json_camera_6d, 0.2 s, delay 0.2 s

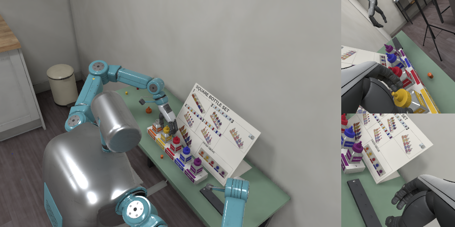R 231 318 1082, -6 75 66, 51 -54 67, 25, tips 15 27 124, 24 67 125, 6 66 125. L -18 77 1405, -7 75 66, -70 -51 50, 44, tips 15 -17 124, 23 -77 126, 7 -76 126. Base. Camera 1092, 6 -75 -66
{"right": {"position": [0.231, 0.318, 1.082], "rotation": [-0.855, -0.380, 0.353, 0.514, -0.540, 0.666], "gripper": 0.025, "thumb": [0.015, 0.027, 0.124], "index": [0.024, 0.067, 0.125], "middle": [0.006, 0.066, 0.125]}, "left": {"position": [-0.018, 0.077, 1.405], "rotation": [-0.708, 0.433, -0.557, -0.703, -0.506, 0.500], "gripper": 0.044, "thumb": [0.015, -0.017, 0.124], "index": [0.023, -0.077, 0.126], "middle": [0.007, -0.076, 0.126]}, "base": [0.000, 0.000, 0.000]}

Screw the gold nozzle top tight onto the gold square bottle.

{"right": {"position": [0.231, 0.318, 1.082], "rotation": [-0.855, -0.380, 0.353, 0.514, -0.540, 0.666], "gripper": 0.025, "thumb": [0.015, 0.027, 0.125], "index": [0.024, 0.067, 0.125], "middle": [0.006, 0.067, 0.125]}, "left": {"position": [-0.018, 0.077, 1.404], "rotation": [-0.110, 0.655, -0.747, -0.992, -0.122, 0.039], "gripper": 0.044, "thumb": [0.015, -0.017, 0.124], "index": [0.023, -0.077, 0.126], "middle": [0.007, -0.076, 0.126]}, "base": [0.000, 0.000, 0.000]}
